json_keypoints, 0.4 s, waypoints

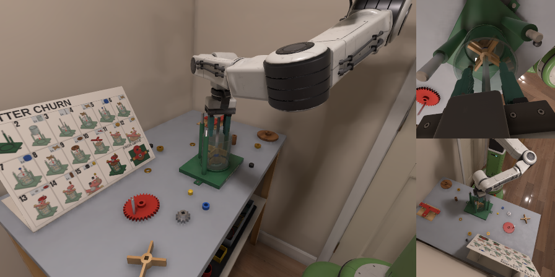R 670 131 154, 0 0 -100, -69 -73 0, 45. Base. Camera 359 724 472, 45 -76 -46, -84 -53 6
{"arm": {"points": [670.5, 130.5, 274.3, 692.5, 154.2, 154.3, 648.1, 107.3, 154.3]}, "base": [0.0, 0.0, 0.000]}

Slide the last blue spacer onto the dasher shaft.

{"arm": {"points": [630.4, 170.1, 335.3, 647.3, 193.7, 215.4, 613.4, 147.2, 215.3]}, "base": [0.2, -0.6, 0.000]}
